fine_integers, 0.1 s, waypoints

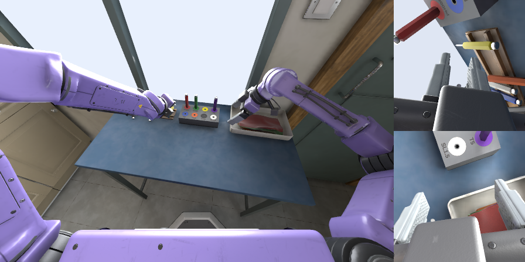R 545 -163 109, 23 44 -87, 94 -32 9, 93. L 600 127 99, 73 -12 -67, -40 72 -57, 26. Base. Head 0 52. Camera 125 0 517, 62 0 -79, 0 -100 0
54503,-16334,10909,-22871,-16832,-6759,9267,59997,12693,9867,-8220,22125,-5193,2635,0,0,0,-4,9077

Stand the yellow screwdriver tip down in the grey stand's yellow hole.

54495,-16340,10910,-22872,-16833,-6757,9267,60598,13493,8667,-4673,22615,-3795,2635,0,-1,3,-33,9096
